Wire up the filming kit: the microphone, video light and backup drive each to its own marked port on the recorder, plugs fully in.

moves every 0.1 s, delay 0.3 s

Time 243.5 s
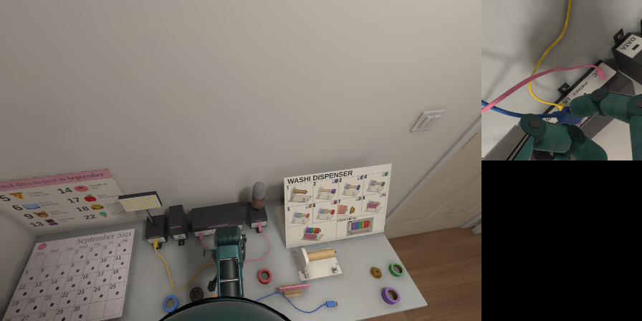C547 R494705333476584548465446577027t500530605i515509638m484509637e504652253

R516504521496511498500
R511504517496508499500
R506502512496505499500
R502501506
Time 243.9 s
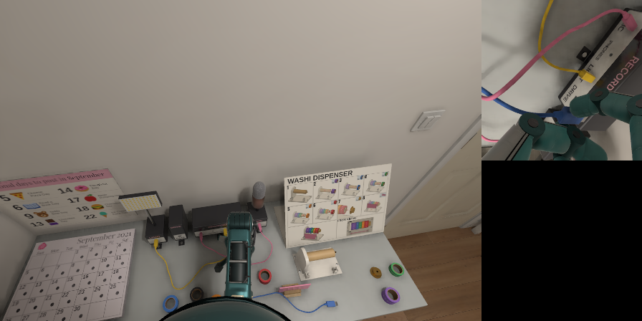C547 R504707343489588547481452586027t500530606i515509638m484509637e505650265

hold
hold
R500499500
hold
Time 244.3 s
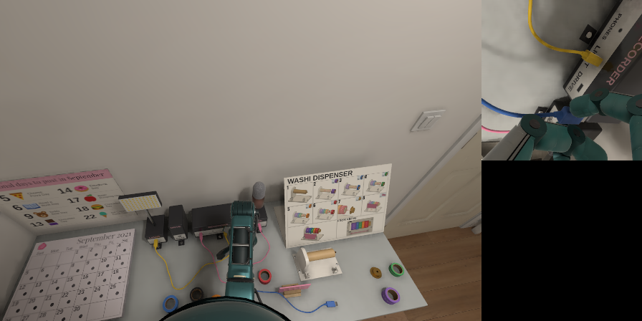C547 R506708346492589544485455588027t500530605i515509638m484509637e506648270

R500501500
R499506501
R498512501500501500500
R498516502
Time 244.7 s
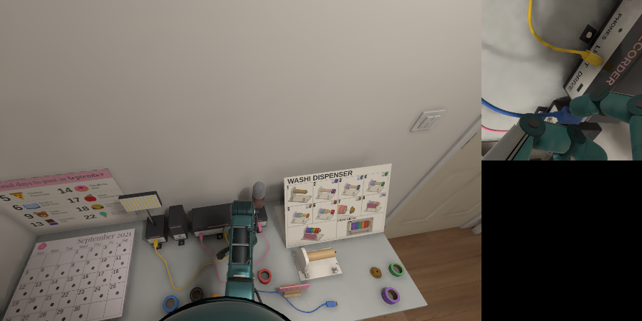C547 R506707346492589544485455588027t500530605i515509638m484509637e506648270

R498519502500500501500
R498520503
R498519504500501501500
R497514506
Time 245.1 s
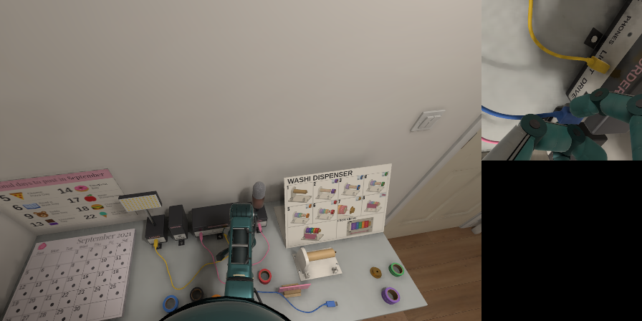C547 R505715347491589544486455588027t500530605i515509638m484509637e506648271

R497509508
R498505508
R499502507
R499501505
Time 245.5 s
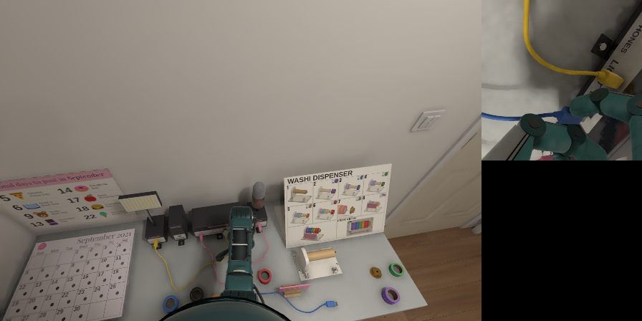C547 R504721349491589544487455588027t500530605i515509638m484509637e505646275

R499500505
R499500505
R499499506
R499499506
